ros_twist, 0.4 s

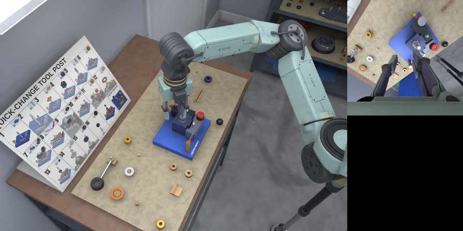R 680 58 174, 0 0 -100, -65 -76 0, 37. Base. Camera 421 551 906, 28 -53 -80, -87 -48 1

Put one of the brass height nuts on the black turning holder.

twist: {linear: {x: -0.080, y: 0.203, z: -0.083}, angular: {x: 0.00, y: 0.00, z: 0.33}}
gripper: {position: 0.037}
cmd_vel: {linear: {x: 0.000, y: 0.000}, angular: {z: 0.000}}
